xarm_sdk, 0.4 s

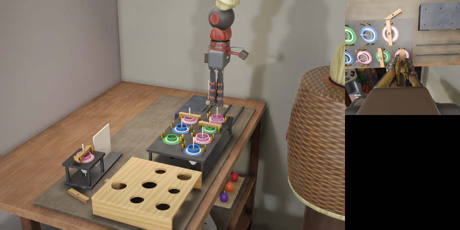R 454 -95 155, 0 0 -100, 1 -100 0, 13. Base. Camera 89 1158 687, 36 -84 -41, -92 -39 0
arm.set_servo_cartesian([454.1, -94.8, 155.2, -179.9, 0.1, 0.5])
arm.set_gripper_position(82)
base.move(0.0, 0.0, 0.0)

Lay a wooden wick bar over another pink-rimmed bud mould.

arm.set_servo_cartesian([452.5, -93.6, 127.1, -179.8, 0.2, 0.5])
arm.set_gripper_position(47)
